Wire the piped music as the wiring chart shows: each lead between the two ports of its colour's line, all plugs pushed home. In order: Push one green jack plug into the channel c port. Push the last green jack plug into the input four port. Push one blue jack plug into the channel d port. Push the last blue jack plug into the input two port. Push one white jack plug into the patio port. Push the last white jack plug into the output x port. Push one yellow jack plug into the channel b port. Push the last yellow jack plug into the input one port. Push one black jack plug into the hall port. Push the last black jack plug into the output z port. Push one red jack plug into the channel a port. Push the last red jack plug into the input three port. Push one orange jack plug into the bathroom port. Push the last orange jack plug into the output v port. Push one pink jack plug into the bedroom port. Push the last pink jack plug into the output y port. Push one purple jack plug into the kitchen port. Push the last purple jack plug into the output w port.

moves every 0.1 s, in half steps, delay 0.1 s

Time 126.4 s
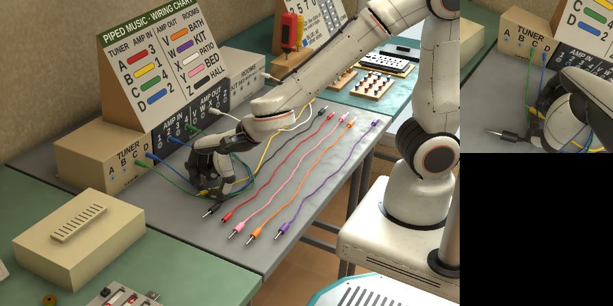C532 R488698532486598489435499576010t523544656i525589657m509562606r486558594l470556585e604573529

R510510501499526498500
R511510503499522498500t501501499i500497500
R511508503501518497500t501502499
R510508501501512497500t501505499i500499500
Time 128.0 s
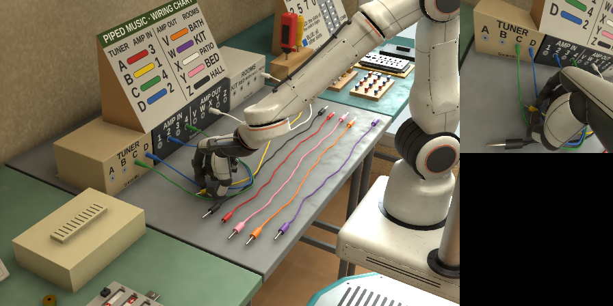C532 R489699533484598492450499587000t525554652i526590655m509562598r486557587l470557579e601574528

Rm500500496r500501496l500501497
Rt500502499m500500496r500501496l500501497
Rm500500496r500501496l500501497
Rm500501496r499501497l500501497
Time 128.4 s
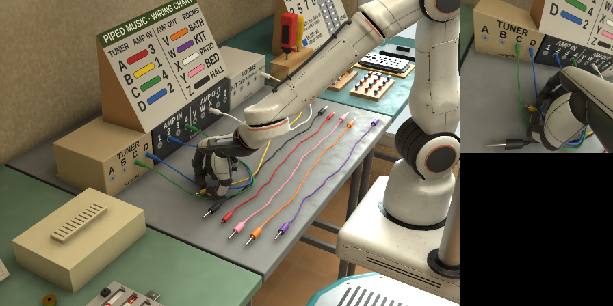C532 R489699533484598492450499587000t525555652i526590655m509562593r486558583l470558575e601574528

Rr499502498
Rm500502498r499502498l500501498
Rt500500501i500494499l500501499
R508504497t500499501i500495500r500501499
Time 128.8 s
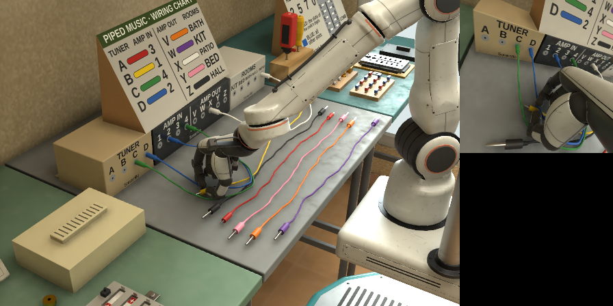C532 R489699533484598492450499587001t525555652i526590655m509564589r486560580l469559572e601574528

R508502497i500496500
R509502499t500498501i500497500m500500501r500501500l501500501
R507494500m500499502r500500502l501499502
R507478500t499498501i499497499m500499504r500499504l501498503
